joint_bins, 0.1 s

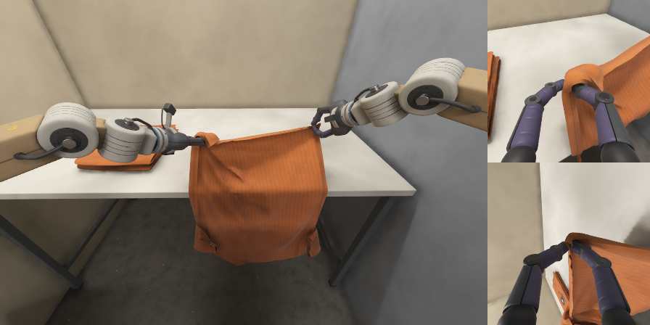R joints 115 40 -101 83 -45 -15 -59, 677 -266 960, 82 17 -55, -54 -8 -83, 0, tips 0 -7 147, 0 8 148. L joints 99 34 -85 95 -39 -28 -157, 638 112 938, 80 -41 -45, -44 -90 5, 0, tips 0 7 147, 0 -10 148. Torso joints 327. Base. Head -3 35. Camera 133 -5 1212, 81 -4 -58, -5 -100 0

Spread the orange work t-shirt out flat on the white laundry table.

123 125 125 122 135 126 121 0 128 128 128 128 128 128 125 125 127 122 130 126 129 0 128 128 128 128 128 128 128 128 128 128 128 128
